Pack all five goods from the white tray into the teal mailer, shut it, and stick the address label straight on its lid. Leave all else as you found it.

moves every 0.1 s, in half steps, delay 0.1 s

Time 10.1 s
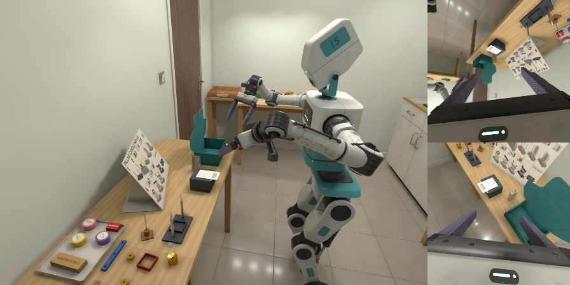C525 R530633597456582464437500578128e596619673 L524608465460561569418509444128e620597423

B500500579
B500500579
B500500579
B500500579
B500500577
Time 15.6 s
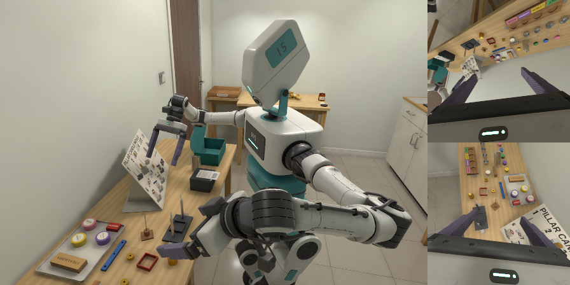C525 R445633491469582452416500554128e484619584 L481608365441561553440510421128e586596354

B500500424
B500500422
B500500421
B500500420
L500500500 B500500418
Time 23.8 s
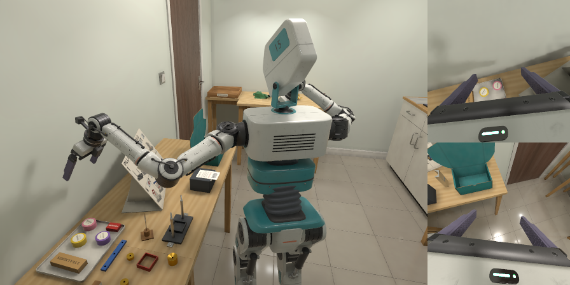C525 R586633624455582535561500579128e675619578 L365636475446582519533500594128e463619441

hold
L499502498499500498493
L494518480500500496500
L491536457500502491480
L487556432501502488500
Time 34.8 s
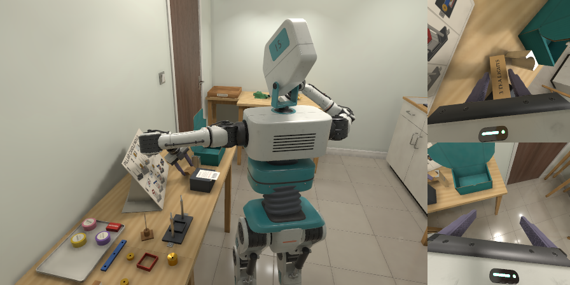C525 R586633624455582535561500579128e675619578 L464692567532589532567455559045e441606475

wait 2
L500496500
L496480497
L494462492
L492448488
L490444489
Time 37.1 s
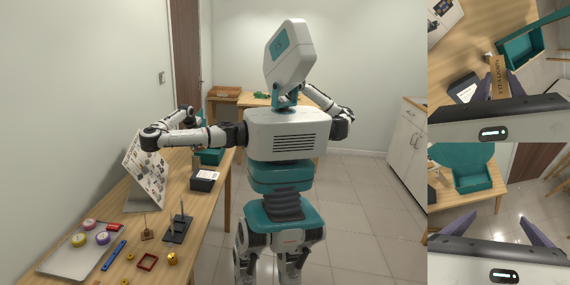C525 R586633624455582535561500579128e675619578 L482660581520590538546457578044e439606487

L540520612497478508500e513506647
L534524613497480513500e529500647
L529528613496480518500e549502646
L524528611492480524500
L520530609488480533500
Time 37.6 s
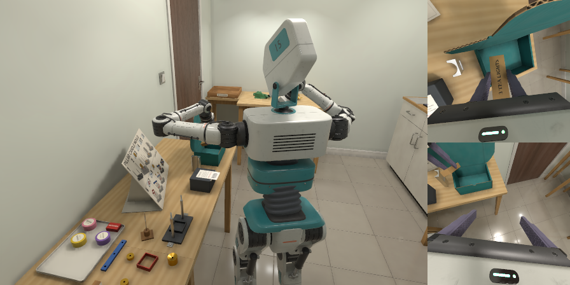C525 R586633624455582535561500579128e675619578 L494665612504593537533464587044e445608528

L512528602485480541500
L505526592485482546500
L496522579486484548500
L491516565485488546500
L491510548488492538500
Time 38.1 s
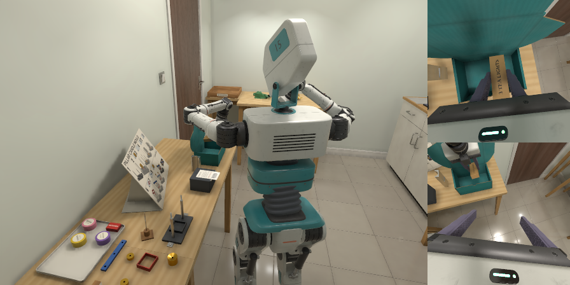C525 R586633624455582535561500579128e675619578 L497673639463591521526489596044e477608564

L493504531494494528500
L491502514497498515500
L491502505498500505500
hold
L497500499
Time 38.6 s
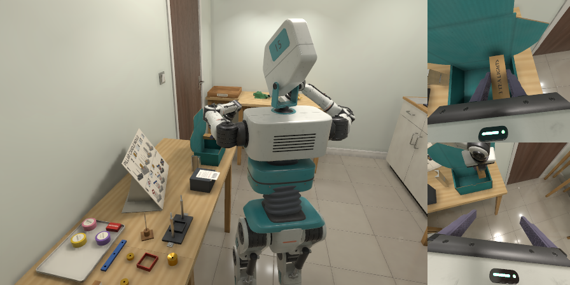C525 R586633624455582535561500579128e675619578 L496674646444582513522500597044e498610572

L499502498
L499520498e503500501
L500544500e506514499
L500562500
L499574498
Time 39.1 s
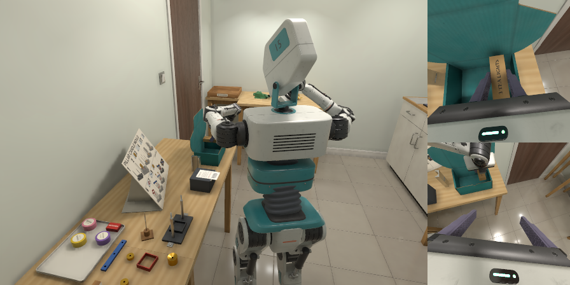C525 R586633624455582535561500579128e675619578 L496681646444582513522500597044e499611572

L498572501
L500564500
L500550500
L500538500502500499510
L502522499502500499508
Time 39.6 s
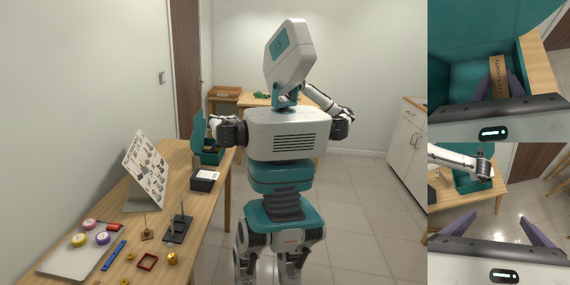C525 R586633624455582535561500579128e675619578 L496698646444582513522500597044e503622572

L500506500
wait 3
L500500500
hold
hold
L500470500
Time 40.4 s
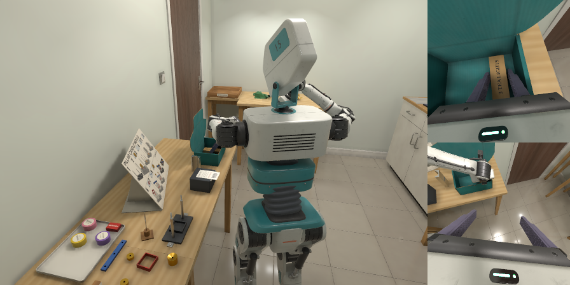C525 R586633624455582535561500579128e675619578 L496700646444582513522500598052e504623572

L500438500
L500408500e475444504
L497396495499500498503e470434502
L490414472500500491500
L483442446502502483500
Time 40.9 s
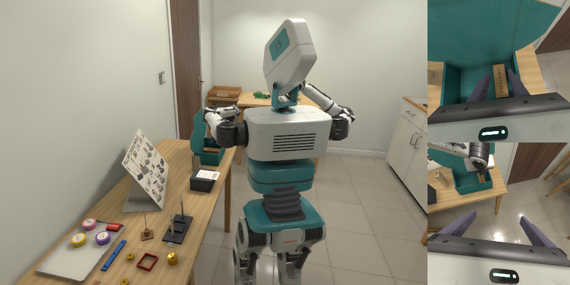C525 R586633624455582535561500579128e675619578 L496679645446583514523499597052e497612572

L476454431503502476500
L472456415508504471500
L469456401509504470500
L465456394511504469500
L464456395512504471504e395488374
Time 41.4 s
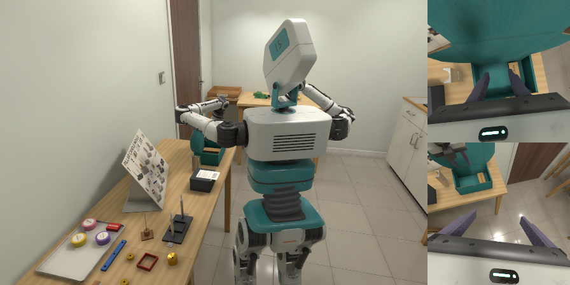C525 R586633624455582535561500579128e675619578 L489666623468592523525485596055e464605555

L461456394512504476500
L458454393511504478500
L451454397510502481500
L443458399511500486504
L435462401511498490500
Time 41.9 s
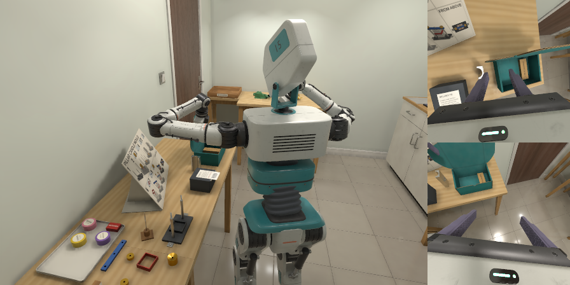C525 R586633624455582535561500579128e675619578 L476653594488593536524468592063e440604515

L428462404508496494500
L421464408505494497500
L416466411503492501503
L409466412502490504500
L408464413500490504500
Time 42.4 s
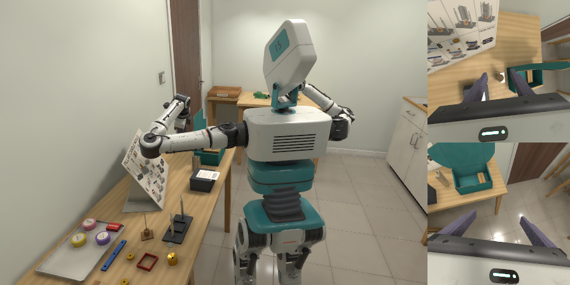C525 R586633624455582535561500579128e675619578 L455642568489590542518460590066e441608475

L408464413497490506500e530524440
L408464413493488508503
L408466413491488509500
L407466411489488510500e524486459
L405468412488486508500e526462455
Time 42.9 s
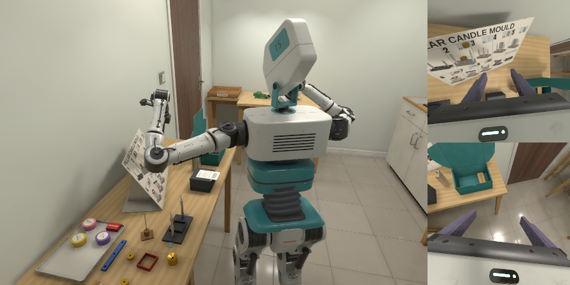C525 R586633624455582535561500579128e675619578 L430632543479590538512464593069e449614457

Re500502500 L406472409487486509504e529448456
L405480407487486509500e530452462
L405494407486484507500e527454470
L411516406484484504500
L417536405483484502503
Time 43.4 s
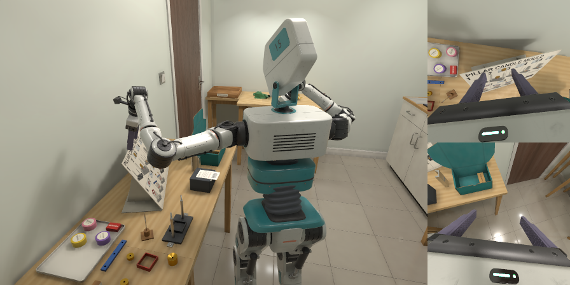C525 R586633624455582535561500579128e675619578 L404628517470593522501477597073e457602446

L427554407484484499500
L434570408486484498500
L441578411487484500500
L446582413488484499500
L451586413490486498500
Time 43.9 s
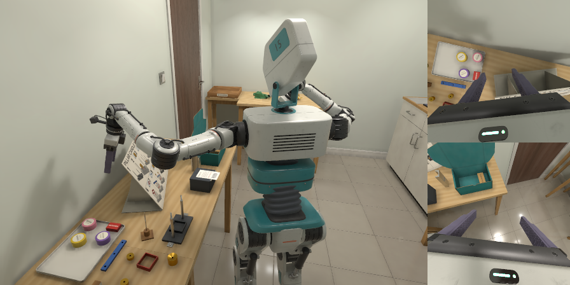C525 R586633624455582535561500579128e675619578 L385645492469595505486490599076e461601442

L454586411489488501503
L457586412490488503500e505526493
L459586413493488504500
L461586412494488505500
L463584411492488506500
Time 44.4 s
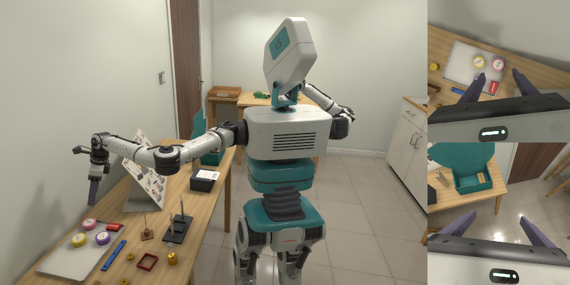C525 R586633624455582535561500579128e675619578 L373669467469595494474498597079e463606440

L467580414493490508500
L471572423497492511500
L479554439497494511500
L488536459
L494518480
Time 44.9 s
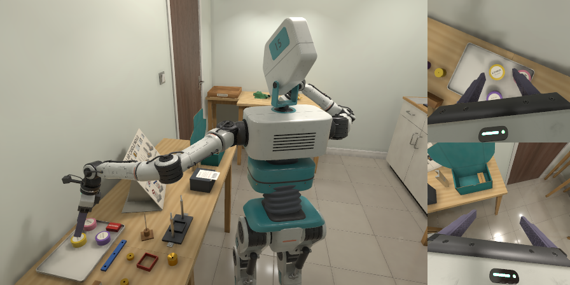C525 R586633624455582535561500579128e675619578 L366687446463592487467500594079e464614439

L498506496499500503500
hold
hold
L493516499
L488534499
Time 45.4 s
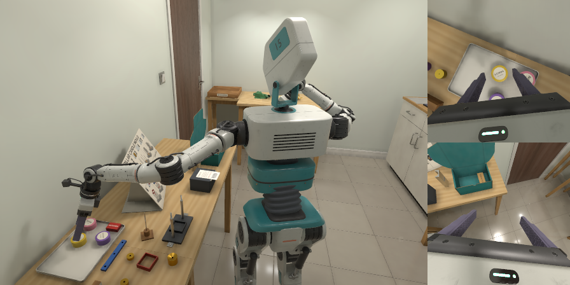C525 R586633624455582535561500579128e675619578 L365689444461591486467500594079e464615439

L491540500
L495538498
L497534499
L500528500
L500516500
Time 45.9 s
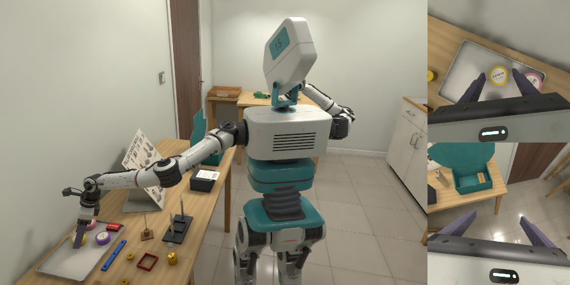C525 R586633624455582535561500579128e675619578 L363699444461591486467500594079e462620442

hold
hold
L500500500500500500469
hold
hold
hold
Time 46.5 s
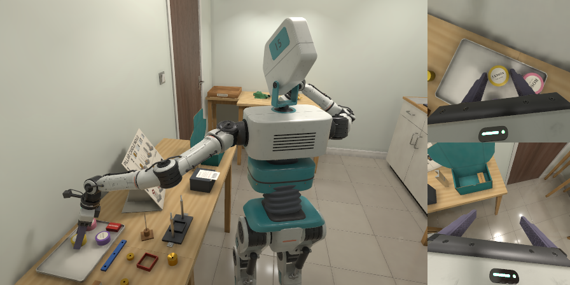C525 R586633624455582535561500579128e675619578 L363701444461591486467500594056e462621443

hold
hold
L500496500500500500492
L500472500
L500446500
L502440499
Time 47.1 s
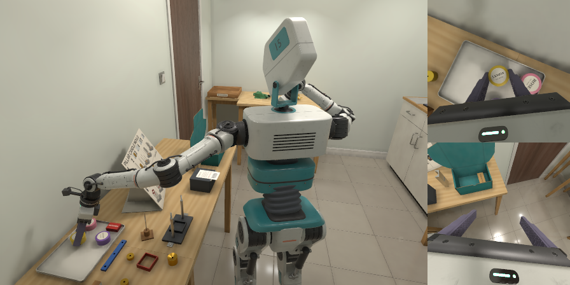C525 R586633624455582535561500579128e675619578 L363696444461591486467500594054e462620442

L502450499
L500472500
hold
hold
hold
L505478522501502497500
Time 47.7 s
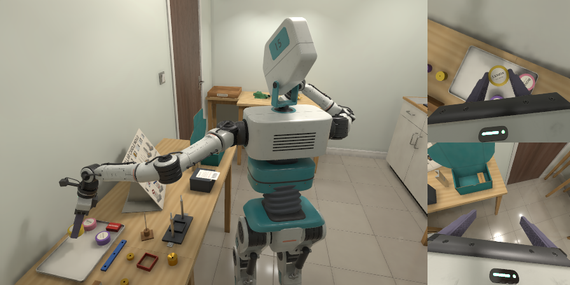C525 R586633624455582535561500579128e675619578 L363688444461591486467500594054e463615441

L510456546500506496500
L518436565498510496500
L524422577500512496500
L529416582500514496500e497472499
L532414585501516497500
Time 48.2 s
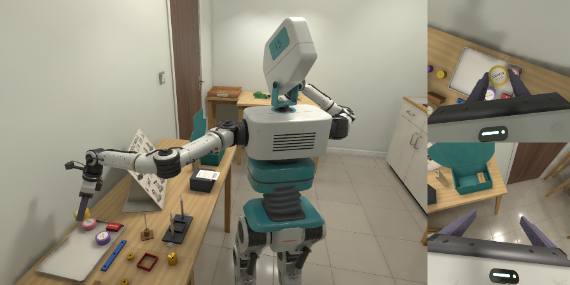C525 R586633624455582535561500579128e675619578 L367674457463592488473501596054e463608440

L538412582501516497500
L542412582502516499500
L547414582503518501500
L551416577504520503500
L556418577504520503500
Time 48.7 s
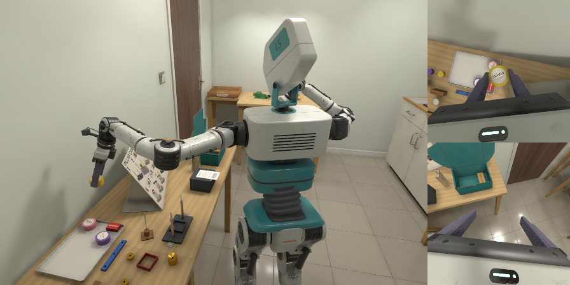C525 R586633624455582535561500579128e675619578 L378650480462592495489501599054e463600440

L560422577505520504500
L568430580505522504500
L577440579505522504500e496500505
L583458583506524503500
L590480586507524501500
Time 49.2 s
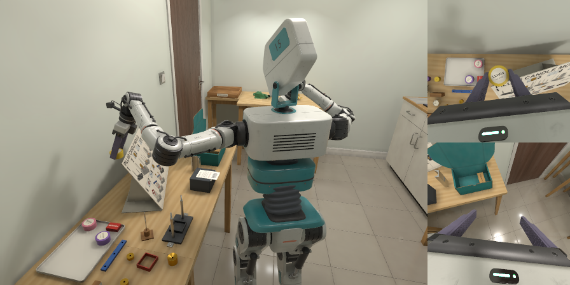C525 R586633624455582535561500579128e675619578 L396630502458590506509498600054e463597440

L592506587506522499500
L592528586505520497500
L586544584504520495500
L583556583502518495500
L582560584502514495500e461506543
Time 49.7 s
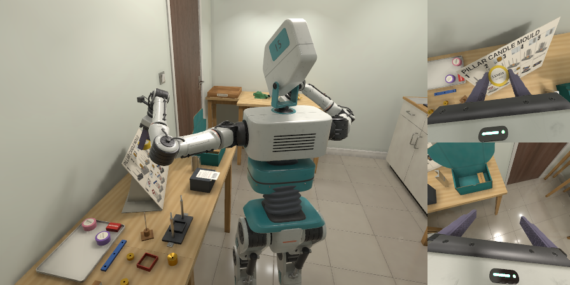C525 R586633624455582535561500579128e675619578 L421633525460590518529494595054e460598444

L581558582501512493500e453506558
L581556582501510493500e450504569
L583554581501508493500e448506587
L583550583501506493500
L583546583498504492500
